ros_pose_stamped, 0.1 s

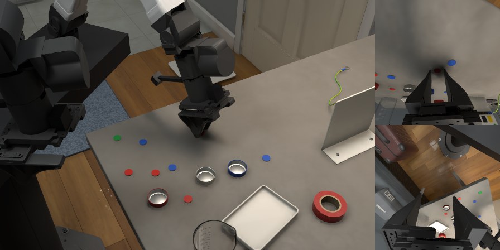R 314 -132 167, 9 3 -100, -29 96 1, 75. L 480 200 14, 39 -9 -92, 22 97 0, 30. Camera 747 -459 694, -30 66 -68, 91 41 0
right_pose: {position: {x: 0.3144, y: -0.1321, z: 0.1666}, orientation: {x: -0.147, y: 0.988, z: 0.009, w: 0.045}}
right_gripper: {position: 0.0750}
left_pose: {position: {x: 0.4800, y: 0.2002, z: 0.0136}, orientation: {x: 0.110, y: 0.973, z: -0.024, w: 0.202}}
left_gripper: {position: 0.0304}

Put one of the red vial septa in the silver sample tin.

right_pose: {position: {x: 0.3144, y: -0.1320, z: 0.1666}, orientation: {x: -0.147, y: 0.988, z: 0.009, w: 0.045}}
left_pose: {position: {x: 0.4802, y: 0.2006, z: 0.0135}, orientation: {x: 0.109, y: 0.973, z: -0.023, w: 0.203}}
left_gripper: {position: 0.0274}
